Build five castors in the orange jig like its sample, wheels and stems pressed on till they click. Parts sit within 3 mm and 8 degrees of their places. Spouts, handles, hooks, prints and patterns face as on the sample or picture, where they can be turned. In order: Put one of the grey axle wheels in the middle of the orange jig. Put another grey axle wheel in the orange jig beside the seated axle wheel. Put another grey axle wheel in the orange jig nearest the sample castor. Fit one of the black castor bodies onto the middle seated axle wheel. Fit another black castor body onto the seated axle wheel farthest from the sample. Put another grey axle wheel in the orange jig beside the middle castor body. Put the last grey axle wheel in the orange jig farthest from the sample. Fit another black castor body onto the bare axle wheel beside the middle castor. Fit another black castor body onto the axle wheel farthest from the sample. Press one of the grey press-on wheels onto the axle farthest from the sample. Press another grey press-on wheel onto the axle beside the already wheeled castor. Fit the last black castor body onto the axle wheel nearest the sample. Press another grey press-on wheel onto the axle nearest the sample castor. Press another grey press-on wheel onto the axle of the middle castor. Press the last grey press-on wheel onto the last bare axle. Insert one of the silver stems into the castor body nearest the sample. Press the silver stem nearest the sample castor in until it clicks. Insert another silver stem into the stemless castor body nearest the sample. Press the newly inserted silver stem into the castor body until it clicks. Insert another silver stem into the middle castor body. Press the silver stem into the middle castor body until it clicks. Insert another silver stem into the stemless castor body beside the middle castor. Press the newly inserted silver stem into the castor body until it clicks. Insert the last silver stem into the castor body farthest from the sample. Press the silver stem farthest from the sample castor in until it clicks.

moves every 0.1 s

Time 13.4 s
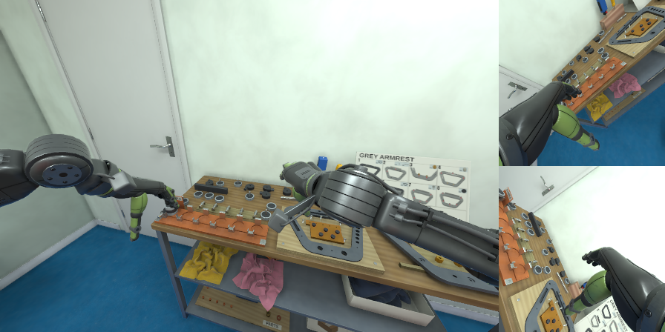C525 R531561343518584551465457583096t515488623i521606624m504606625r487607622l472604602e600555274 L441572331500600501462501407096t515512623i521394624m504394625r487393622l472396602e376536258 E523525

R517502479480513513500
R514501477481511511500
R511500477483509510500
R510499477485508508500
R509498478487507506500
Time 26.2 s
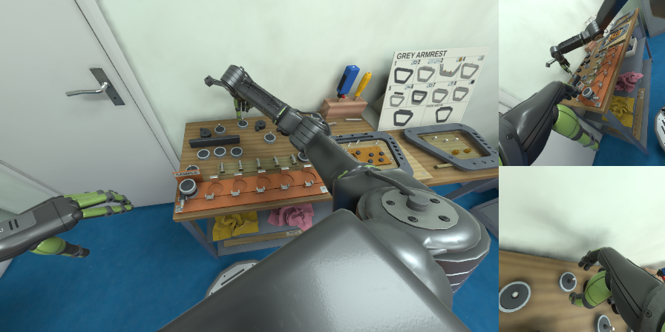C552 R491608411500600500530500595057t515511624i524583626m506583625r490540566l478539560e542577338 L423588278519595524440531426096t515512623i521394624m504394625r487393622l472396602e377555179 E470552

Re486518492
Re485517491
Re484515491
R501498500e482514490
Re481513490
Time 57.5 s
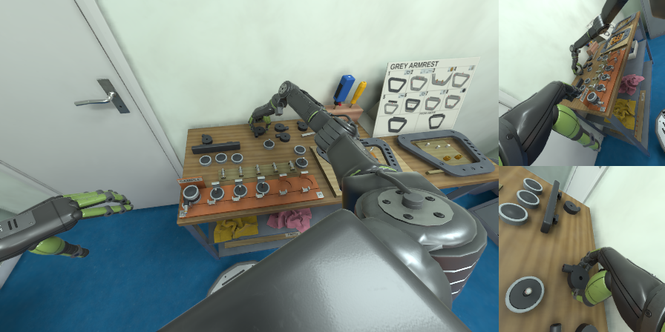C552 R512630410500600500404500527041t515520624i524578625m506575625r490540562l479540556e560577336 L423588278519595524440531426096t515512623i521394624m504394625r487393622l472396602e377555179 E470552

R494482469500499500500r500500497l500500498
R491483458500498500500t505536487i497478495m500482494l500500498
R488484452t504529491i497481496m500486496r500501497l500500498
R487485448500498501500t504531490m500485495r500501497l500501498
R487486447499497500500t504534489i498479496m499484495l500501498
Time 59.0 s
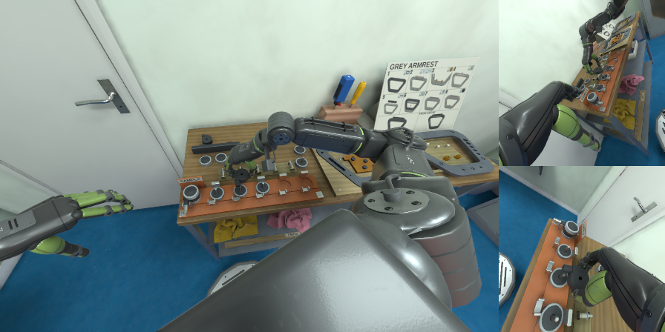C552 R492614332499600500401500516041t515519624i524577625m506574625r490543556l478542551e592575323 L423588279519595524440531426096t515512623i521394624m504394625r487393622l472396602e377555179 E470552

R494504473i498482496
R497503486499499500500t503529492i498483497m500487496
Rt503522495i498487498m500491498
hold
Rt503524494i498486497m499490497
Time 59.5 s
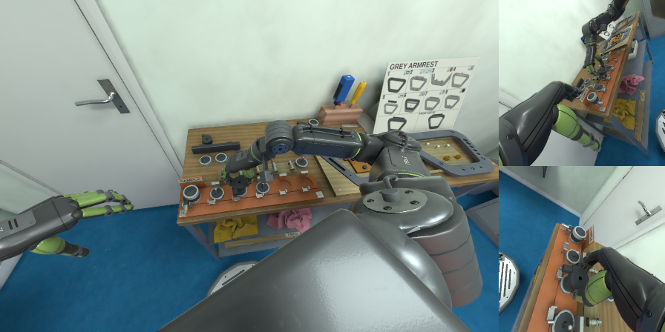C552 R491615326500600499401500515042t516519624i524577626m507574625r490543556l478542551e590577323 L423588279519595524440531426096t515512623i521394624m504394625r487393622l472396602e377555179 E470552

R501500500t503528493i498484497m499488496
R501502500500502500500t503531491i498482496m499486495
R501504500501505500500t503532490i498481496
R501505500
R501507500500501500500
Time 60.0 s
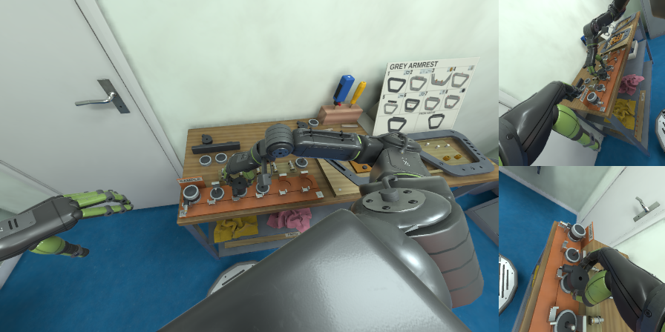C552 R491618327499600500402499519041t516519624i523577625m506573625r490543556l478542551e591578322 L423588279519595524440531426096t515512623i521394624m504394625r487393622l472396602e377555179 E470552

R501512500
R500516499
R500514499
R501510499
hold
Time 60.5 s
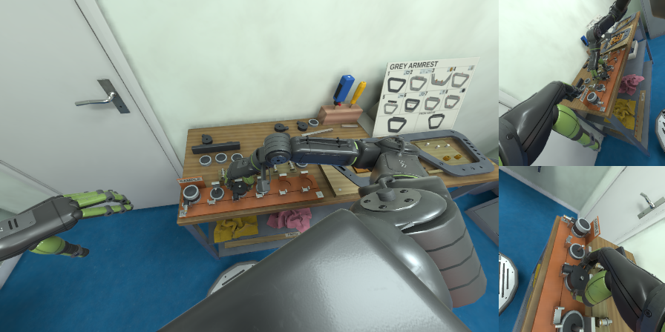C552 R491624327500600500402500519041t516519624i523577625m506574625r490543556l478542551e591580321 L423588279519595524440531426096t515512623i521394624m504394625r487393622l472396602e377555179 E470552

hold
hold
Rt501518496i499490498m500493498
Rt500502500i500499500m500499500
Rt500498500i500502500m500502500
R500500500t500496500i500504500m500504500
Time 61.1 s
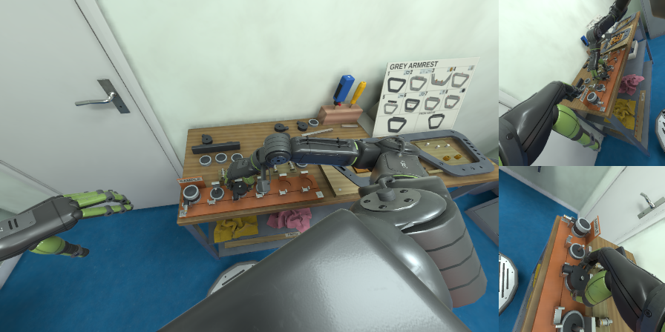C552 R491624327500600500402500519044t515517624i523578625m506574625r490543556l478542551e591580321 L423588279519595524440531426096t515512623i521394624m504394625r487393622l472396602e377555179 E470552

Rt500494500i500505500m500505500r500499502l500499501
Rt500496500m500504500r500498504l501498503
R501499499t500499500i501499500r500499503l501498506
Rr500499506
R501494500500501500500
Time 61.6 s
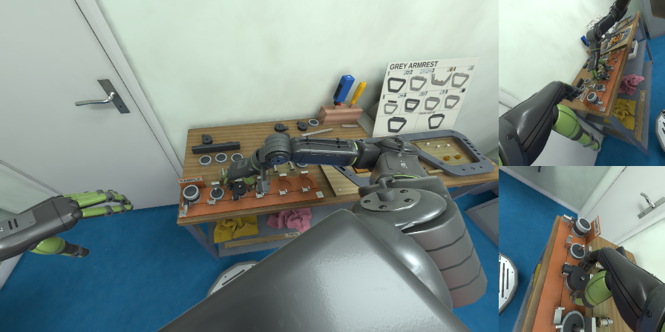C552 R491625327500600500402500519053t515513624i524582626m506580625r490541560l479540555e591580321 L423588279519595524440531426096t515512623i521394624m504394625r487393622l472396602e377555179 E470552

R501485501500502500500r500499505l500500502
R504478507500505500500i500499500r500500502l500500502
R510479518500511500500r500500502
R514484528500516500500
R518490535501518500500
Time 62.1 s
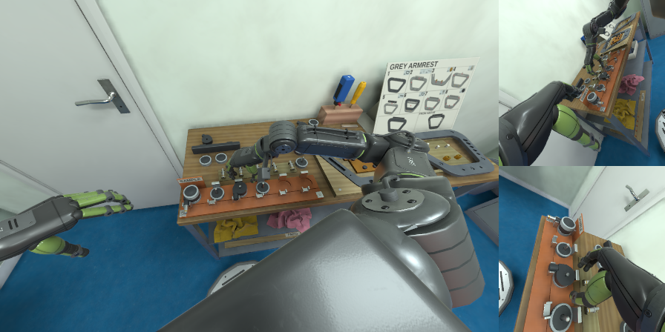C552 R494616334500600499406500534052t515513624i524580626m506580625r490541566l478540559e594575321 L423588279519595524440531426096t515512623i521394624m504394625r487393622l472396602e377555179 E470552

R519495538501519499500i500501500
R519498537500519499500
R519499537500519500500
R519500537501519500500
R519501537501519500500
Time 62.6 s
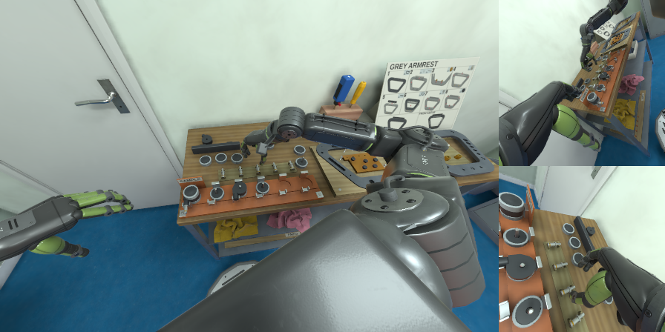C552 R505615355500600500424500564052t515513624i524581625m506580625r490541566l478540559e598571319 L423588279519595524440531426096t515512623i521394624m504394625r487393622l472396602e377555179 E470552

R519502537501519500500
R519502538500519500500
R518503537500519499500
R519503537501519499500
R519503537501519500500e494501505
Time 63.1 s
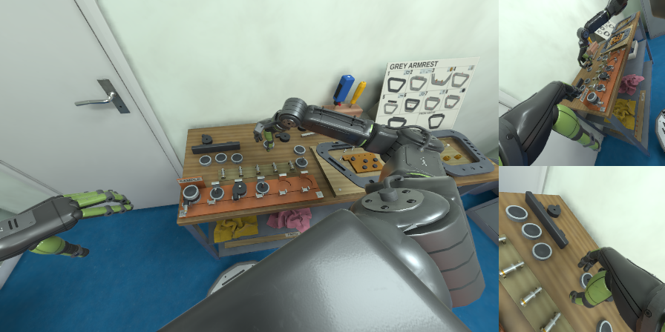C552 R515617375500600499451501587052t515513624i524581625m506580625r490541566l478540559e596572320 L423588279519595524440531426096t515512623i521394624m504394625r487393622l472396602e377555179 E470552

R519503537501519500500
R519504537501519500500
R519505537501519499500
R518505537501519499500
R518505537501518500500
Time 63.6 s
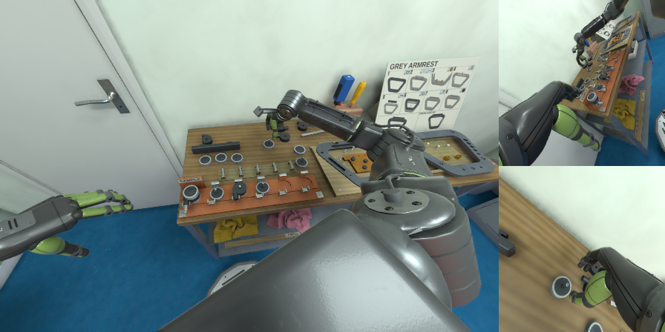C552 R525619395500600499485501599052t515513624i524581625m506580625r490541566l478540559e590575324 L423587279519595524440531426096t515512623i521394624m504394625r487393622l472396602e377555179 E470552

R519505537501519500500
R519505536501519499500
R517505533501517499500
R515505529501515500500
R512505523501513500500
